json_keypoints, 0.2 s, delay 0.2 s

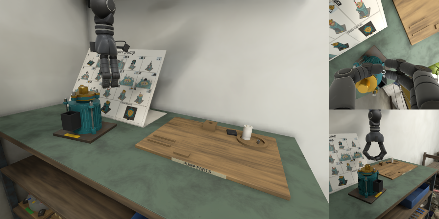R 687 -163 188, 0 0 -100, -74 -68 0, 2, tips 0 -14 158, 15 10 159, -15 12 160. Base. Camera 141 -498 303, 93 20 -30, 22 -97 4
{"arm": {"points": [687.3, -162.5, 307.8, 695.4, -155.3, 187.8, 679.0, -170.4, 187.8], "thumb": [0.0, -13.9, 158.4], "index": [15.2, 9.7, 159.3], "middle": [-15.2, 12.0, 160.3]}, "base": [0.0, 0.0, 0.000]}

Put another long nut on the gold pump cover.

{"arm": {"points": [706.9, -114.0, 305.3, 709.5, -103.6, 185.4, 704.0, -122.8, 185.3], "thumb": [0.0, -11.3, 156.9], "index": [15.2, 9.9, 159.4], "middle": [-15.2, 9.5, 159.7]}}
